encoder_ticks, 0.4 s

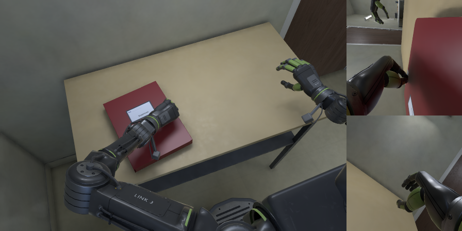R joints -7 54 -16 132 -22 -34 68, 472 -237 158, 75 12 -65, 64 12 76, 41, tips 15 19 124, 21 74 125, 4 74 125, -12 75 122, -28 77 109. L joints 92 49 -133 93 63 19 -32, 559 177 49, 74 -17 -65, 5 98 -20, 0, tips 11 -42 124, 17 -51 125, 6 -44 67, -10 -41 60, -21 -40 54. Torso joints 407. Base. Camera 48 313 904, 48 -15 -86, -35 -94 -4
1974,2661,1869,3554,1802,1656,2822,41,15,19,124,21,74,125,4,74,125,-12,75,122,-28,77,109,3094,2610,538,3103,2761,2267,1689,0,11,-42,124,17,-51,125,6,-44,67,-10,-41,60,-21,-40,54,407,0,0,2048

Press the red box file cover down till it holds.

1976,2665,1870,3559,1807,1652,2821,41,15,19,124,21,74,125,4,74,125,-12,75,122,-28,77,109,3116,2663,583,3162,2713,2200,1753,18,15,-21,126,15,-73,127,6,-44,74,-10,-41,64,-21,-39,59,405,0,0,2048
